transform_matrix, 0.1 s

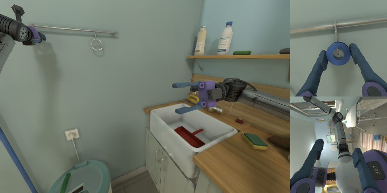R 473 1 340, -47 88 -7, -24 -20 -95, 70. L 569 721 561, 75 66 0, 66 -74 14, 50. Camera 130 24 467, 90 25 -35, 26 -97 0
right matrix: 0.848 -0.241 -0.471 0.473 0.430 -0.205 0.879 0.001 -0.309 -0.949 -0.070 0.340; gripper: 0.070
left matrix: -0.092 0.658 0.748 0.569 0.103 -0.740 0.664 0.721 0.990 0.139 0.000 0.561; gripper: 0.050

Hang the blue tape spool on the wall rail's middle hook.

right matrix: 0.848 -0.241 -0.471 0.473 0.430 -0.204 0.879 0.001 -0.309 -0.949 -0.069 0.340
left matrix: -0.187 0.644 0.742 0.570 0.024 -0.752 0.659 0.722 0.982 0.141 0.125 0.555; gripper: 0.047
